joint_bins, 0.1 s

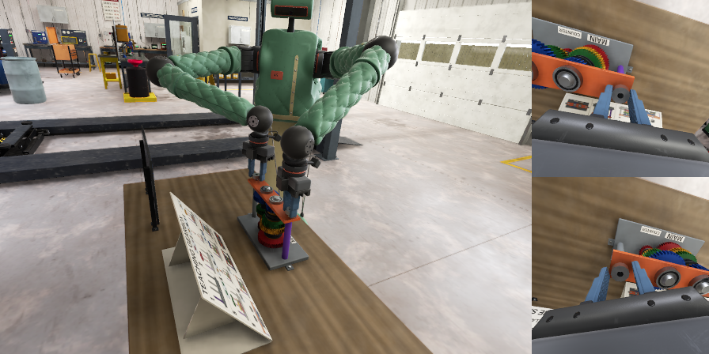R joints 87 28 -100 96 -95 79 -81, 787 -18 951, 0 0 -100, 49 87 0, 41. L joints 102 15 -132 62 -59 63 160, 996 121 952, 0 0 -100, 82 57 0, 28. Torso joints 751. Base. Camera 1712 138 1395, -89 -12 -43, -16 99 6

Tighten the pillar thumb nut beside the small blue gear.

129 128 126 128 129 127 87 94 128 128 128 128 128 128 128 51 128 128 128 128
